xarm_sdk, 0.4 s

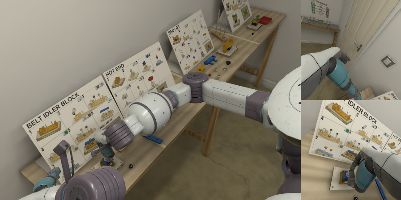R 757 -34 87, 0 1 -100, 82 -57 -1, 0, tips 24 44 133, 27 71 136, 9 56 79. L 698 345 424, 66 -44 -61, -42 -89 19, 119, tips 21 14 152, 30 -130 154, 6 -130 154. Base. Camera 294 543 1017, 31 -69 -65, -91 -41 0
right.set_servo_cartesian([756.9, -34.4, 86.6, -179.5, -0.4, 55.6])
right.set_gripper_position(0)
right.move_thumb(23.6, 44.4, 133.2)
right.move_index(27.1, 70.5, 135.7)
right.move_middle(8.9, 55.9, 79.5)
left.set_servo_cartesian([698.1, 344.6, 423.8, 162.7, -49.9, -11.6])
left.set_gripper_position(850)
left.move_thumb(21.4, 13.5, 151.9)
left.move_index(29.9, -129.6, 153.6)
left.move_middle(5.8, -130.1, 154.5)
base.move(0.0, 0.0, 0.0)

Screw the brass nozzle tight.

right.set_servo_cartesian([756.4, -36.0, 87.6, -180.0, 0.1, 55.4])
right.set_gripper_position(45)
right.move_thumb(23.8, 39.4, 133.2)
right.move_index(26.1, 77.8, 135.8)
right.move_middle(8.9, 54.9, 87.5)
left.set_servo_cartesian([697.4, 343.2, 424.4, 162.7, -50.0, -11.7])
base.move(0.0, -0.2, 0.0)
